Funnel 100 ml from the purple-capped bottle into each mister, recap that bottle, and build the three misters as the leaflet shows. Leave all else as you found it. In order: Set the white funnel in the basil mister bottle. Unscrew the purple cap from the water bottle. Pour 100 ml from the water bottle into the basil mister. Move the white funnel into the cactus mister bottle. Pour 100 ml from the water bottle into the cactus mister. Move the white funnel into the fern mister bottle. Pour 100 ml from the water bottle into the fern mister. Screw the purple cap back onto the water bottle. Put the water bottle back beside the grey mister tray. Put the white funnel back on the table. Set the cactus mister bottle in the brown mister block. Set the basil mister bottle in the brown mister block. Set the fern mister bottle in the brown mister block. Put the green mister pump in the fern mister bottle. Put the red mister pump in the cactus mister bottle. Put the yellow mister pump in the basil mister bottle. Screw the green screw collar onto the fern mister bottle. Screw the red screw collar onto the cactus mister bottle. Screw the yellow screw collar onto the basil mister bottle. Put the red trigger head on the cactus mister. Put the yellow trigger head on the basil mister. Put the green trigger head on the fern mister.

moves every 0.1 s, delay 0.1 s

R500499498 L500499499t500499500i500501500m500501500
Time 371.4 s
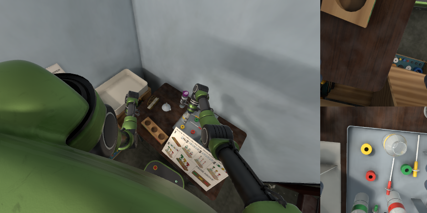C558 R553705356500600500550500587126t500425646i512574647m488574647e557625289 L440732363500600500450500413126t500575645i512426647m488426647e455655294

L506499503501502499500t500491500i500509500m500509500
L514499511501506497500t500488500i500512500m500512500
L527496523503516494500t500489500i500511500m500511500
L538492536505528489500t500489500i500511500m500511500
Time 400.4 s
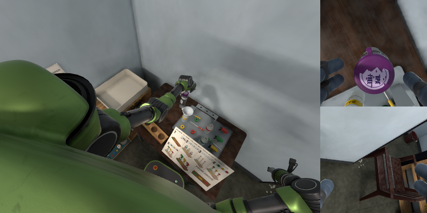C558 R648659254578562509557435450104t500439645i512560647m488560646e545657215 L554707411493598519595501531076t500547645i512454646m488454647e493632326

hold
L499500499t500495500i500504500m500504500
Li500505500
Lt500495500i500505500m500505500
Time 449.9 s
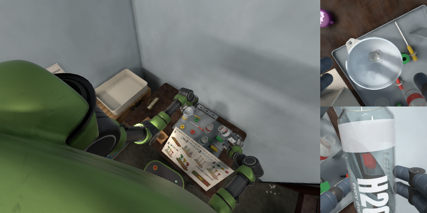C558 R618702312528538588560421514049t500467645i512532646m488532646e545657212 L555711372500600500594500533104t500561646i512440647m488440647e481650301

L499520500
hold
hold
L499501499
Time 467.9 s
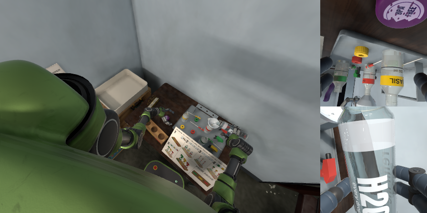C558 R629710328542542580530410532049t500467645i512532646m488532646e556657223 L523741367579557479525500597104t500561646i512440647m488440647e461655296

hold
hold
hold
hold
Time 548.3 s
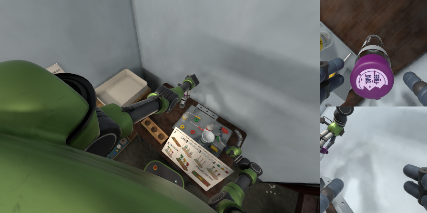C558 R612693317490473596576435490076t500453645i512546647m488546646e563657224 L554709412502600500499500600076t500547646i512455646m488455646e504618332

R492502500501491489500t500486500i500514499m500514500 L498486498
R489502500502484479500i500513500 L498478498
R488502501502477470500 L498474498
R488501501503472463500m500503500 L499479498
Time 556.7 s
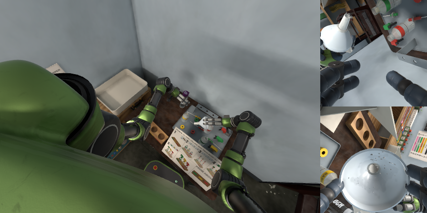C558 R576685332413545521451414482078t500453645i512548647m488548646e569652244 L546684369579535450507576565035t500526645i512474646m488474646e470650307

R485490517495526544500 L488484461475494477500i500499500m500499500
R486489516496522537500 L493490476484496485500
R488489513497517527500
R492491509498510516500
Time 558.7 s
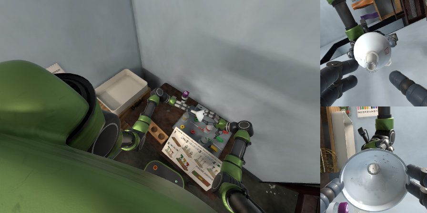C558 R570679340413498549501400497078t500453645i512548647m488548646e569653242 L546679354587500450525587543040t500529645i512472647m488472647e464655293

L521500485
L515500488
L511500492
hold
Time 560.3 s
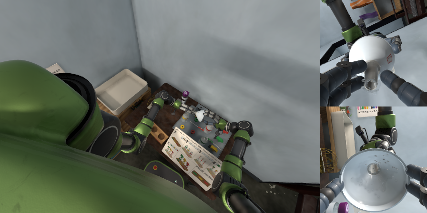C558 R570679340413498549501400497078t500453645i512548647m488548646e569653242 L554679349587500451524586544014t500516645i512485647m488485647e465655290

Lt500495500i500505500m500505500
Lt500495500i500505500m500505500
Lt500501500i500502500m500500499
Lt500495497i500504498m500504498
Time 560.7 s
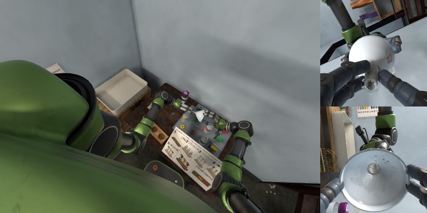C558 R570679340413498549501400497078t500453645i512548647m488548646e569653242 L554679349587500451524586544009t500513646i512488647m488487647e465655290

Lt500490495i500507496m500508496
Lt500486494i500509496m500511496
hold
hold
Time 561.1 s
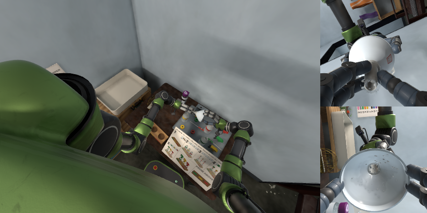C558 R570679340413498549501400497078t500453645i512548647m488548646e569653242 L554679349587500451524586544006t500511645i512489646m488488646e465655290

Rt500506500i500495500m500494500 Lt500489495
Rt500499500i500501500m500501500
Rt500498500i500502500m500502500
Rt500497500i500503500m500503500
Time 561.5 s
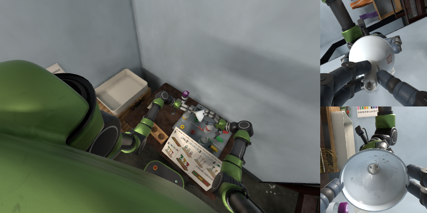C558 R570679340413498549501400497081t500451645i512549647m488550646e569653242 L554679349587500451524586544006t500511645i512489646m488488646e465655290

Rt500497500i500504500m500503500
Rt500491500i500507500m500507500
Rt500488500i500510500m500509500
Rt500491500i500507500
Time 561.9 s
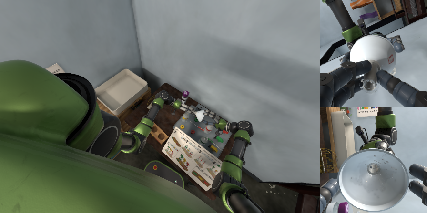C558 R570679340413498549501400497092t500446645i512554647m488554646e569653242 L554679349587500451524586544006t500511644i512489646m488487647e465655290

hold
hold
hold
hold
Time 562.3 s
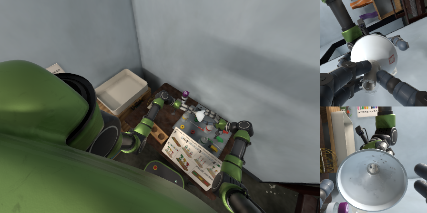C558 R570679340413498549501400497104t500439645i512559647m488560646e569653242 L554679349587500451524586544006t500511644i512489646m488487647e465655290

R509499494
R518499488
R526500484
R528500483
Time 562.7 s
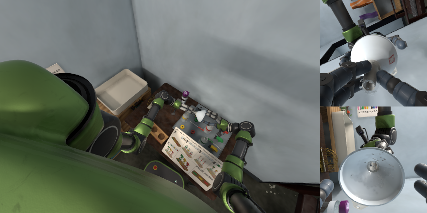C558 R574679337413498549501400497104t500439645i512559647m488560646e571653241 L554679349587500451524586544006t500511644i512489646m488487647e465655290

R521500487
hold
hold
hold
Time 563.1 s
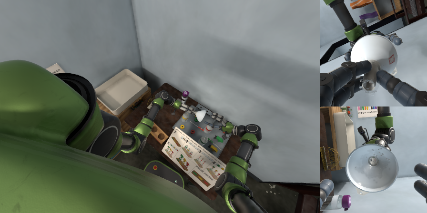C558 R580679335413498549501400497104t500439645i512559647m488560646e572652241 L554679349587501451524586544006t500511644i512489646m488487647e464655290

Lt500490496i500509496m500512495
hold
R501499498 L499501500
R508500494 L495508506501500502500
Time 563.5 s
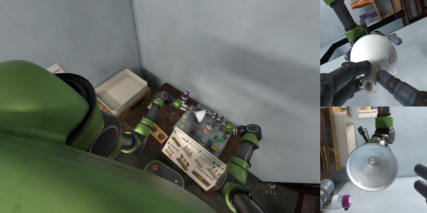C558 R580679334413498549501400497104t500439645i512559647m488560646e573652241 L554679349587500451524586544006t500511645i512489646m488487647e465655290

R515500490 L490518514504499505500
R514500491 L484534527511498511500
L478548538518497518500
R503499497 L472557547525498526500
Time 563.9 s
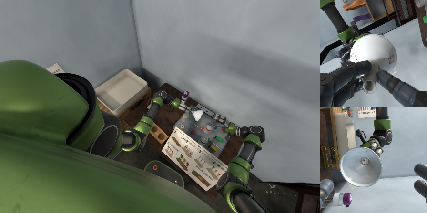C558 R584679332413498549501400497104t500439645i512559647m488560646e574652241 L551686355587509452518585550006t500511645i512489646m488487647e465655293

L466560552529499531500
L460558553531502535500
L454554553532505537500
L448549553532508539500
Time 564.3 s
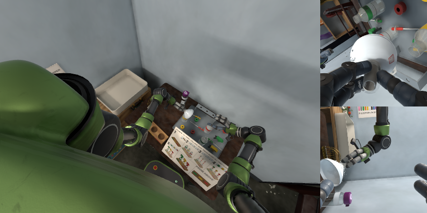C558 R584679332413498549501400497104t500439645i512559647m488560646e574652241 L540706371578549461493568573006t500511645i512489646m488487647e466653299

L443545553532512540500
L440540553531516540500
L439537551529519540500
L445535545526521538500
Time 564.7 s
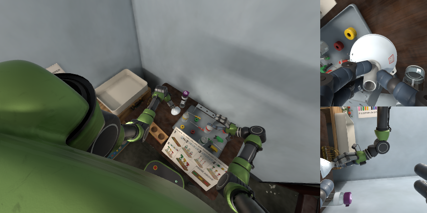C558 R584679332413498549501400497104t500439645i512559647m488560646e574652241 L522722388545586476482535592006t500511645i512489646m488487647e469651305

L454535537522520534500
L468531524516516525500
L481526514511511516500
L491517505
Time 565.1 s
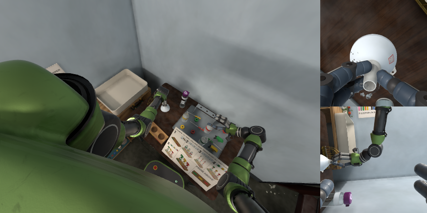C558 R584679332413498549501400497104t500439645i512559647m488560646e574652241 L507733400510599491494510599006t500511645i512489646m488487647e471648310

L497508501503503504500
hold
hold
hold
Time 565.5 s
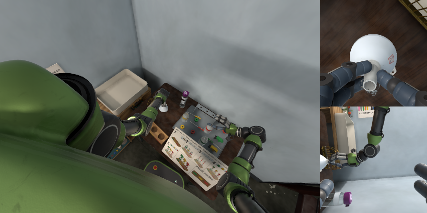C558 R584679332413498549501400497104t500439645i512559647m488560646e574652241 L506736401504600494498506600006t500511645i512489646m488487647e473647312

L499503499
L499507500501500500500
L499513500501500499500
L499517501
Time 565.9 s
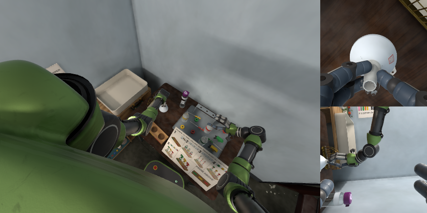C558 R584679332413498549501400497104t500439645i512559647m488560646e574652241 L506737401504600495498505600006t500511645i512489646m488487647e473647312

L499517500501500499500
L499514500
L499509500
L499506499t500493497i500506498m500510496
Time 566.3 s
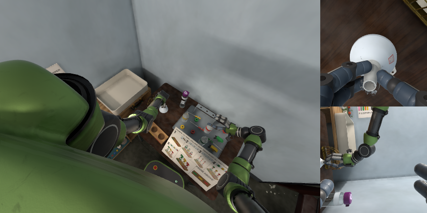C558 R584679332413498549501400497104t500439645i512559647m488560646e574652241 L506743401505600495498505600006t500511645i512489646m488487647e474645315

Lt500497499i500502499m500503499
Lt500501500i500499500m500499500
Lt500502500i500498500m500498500
Lt500503500i500497500m500497500
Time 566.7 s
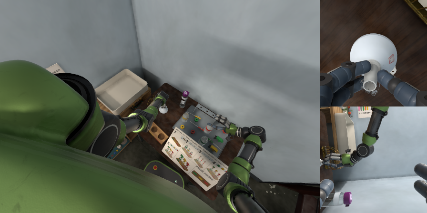C558 R584679332413498549501400497104t500439645i512559647m488560646e574652241 L505744401505600496498504600009t500513645i512488646m488486647e474645316

Lt500504500i500496500m500496500
Lt500513500i500486500m500487499
Lt500514500i500486500
Lm500491500
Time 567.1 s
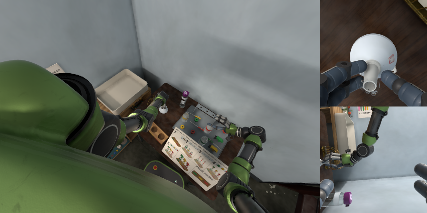C558 R584679332413498549501400497104t500439645i512559647m488560646e574652241 L505744401505600496498504600025t500521645i512480646m488479646e474645316

hold
hold
hold
hold
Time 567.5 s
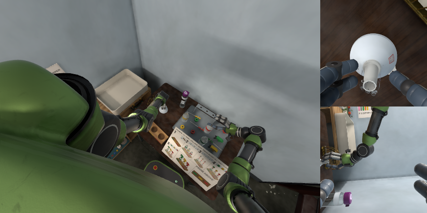C558 R584679332413498549501400497104t500439645i512559647m488560646e574652241 L505744401505600496498504600040t500529645i512472646m488473647e474645316

L500492499
L500484499
L499472499
L499464498
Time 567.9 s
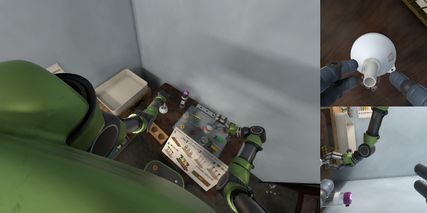C558 R584679332413498549501400497104t500439645i512559647m488560646e574652241 L506740401505600496498504600040t500529645i512472646m488473647e473646313

L499460498
L500463498
L500474499
hold
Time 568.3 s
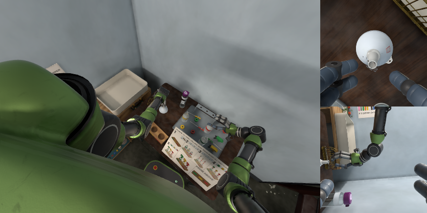C558 R584679332413498549501400497104t500439645i512559647m488560646e574652241 L506729401505600496498504600040t500529645i512472646m488473647e471649309

hold
hold
hold
hold
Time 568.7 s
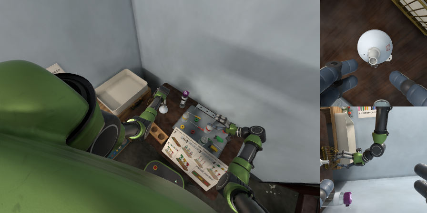C558 R584679332413498549501400497104t500439645i512559647m488560646e574652241 L506728401505600496498504600040t500529645i512472646m488473647e471649308

hold
B503503499
B511510497
B523520495
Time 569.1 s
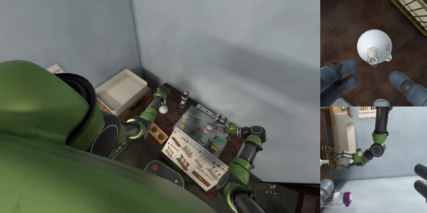C558 R584679332413497549501400497104t500439645i512559647m488560646e574652242 L505728402505600496498504600040t500529645i512472646m488473647e471649309

B534529492
B540535490
B542536490
B538533491
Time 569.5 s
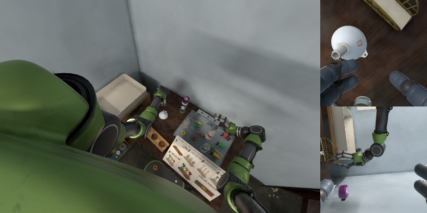C558 R584679333413498549501400497104t500439645i512559647m488560646e575652239 L505728402505600496498504600040t500529645i512472646m488473647e471649306

L500496496 B531526493
B520517495
hold
hold
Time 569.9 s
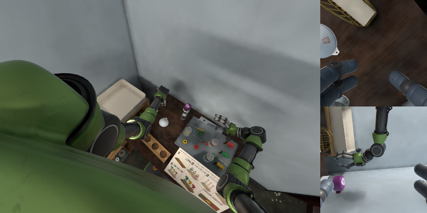C559 R584679330413498549501400498104t500439645i512559647m488560646e574652237 L506728399505600495498505600040t500529645i512472646m488473647e471649304

hold
hold
hold
hold
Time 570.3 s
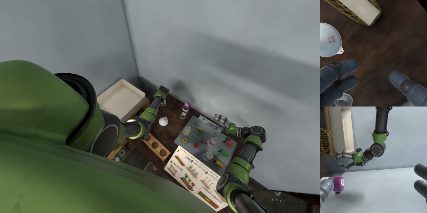C558 R584679333413497549501400497104t500439645i512559647m488560646e574652243 L505727402505600496498504600040t500529645i512472646m488473647e471649310

hold
hold
hold
hold
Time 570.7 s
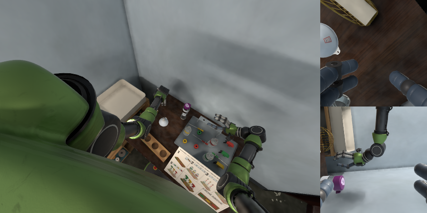C558 R584679332413498549501400497104t500439645i512559647m488560646e574652240 L505728401505600495498505600040t500529645i512472646m488473647e471649307

hold
hold
hold
R500500499500500499500t500501500m500499500 L499499500500499499500
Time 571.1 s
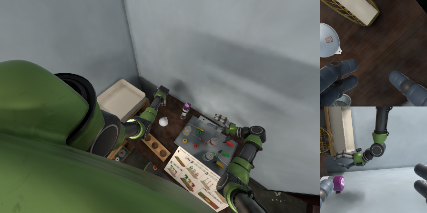C558 R584679332413498549501400497104t500439645i512559647m488560646e574652241 L505728401505600496498504600040t500529645i512472646m488473647e471649308

R503505496501497496500t500510500i500491500m500490500 L499496498499495496500
R508511493502494490500t500513500i500489500m500487500 L500493497499488492500
R513516490503487479500t500512500i500489500m500488500 L501488498497478485500
R518519488505481468500t500512500i500488500m500488500 L502483499496468479500
